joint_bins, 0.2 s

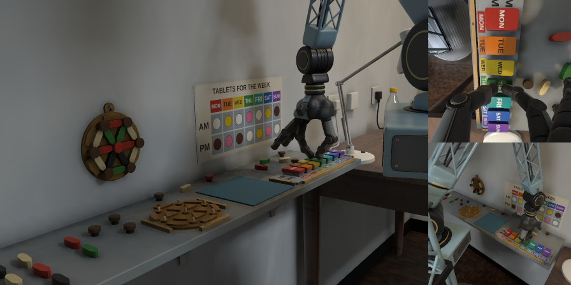R joints 52 30 3 131 -5 20 -25, 368 -363 48, -1 1 -100, 94 -34 -1, 5, tips 0 -15 174, 30 125 157, 0 13 177, -30 125 157. Torso joints 491. Camera 172 947 340, 36 -91 -19, -93 -36 -4

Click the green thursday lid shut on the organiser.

128 128 128 128 128 128 128 0 128 134 126 128 124 131 128 118 124 128 123 132 128
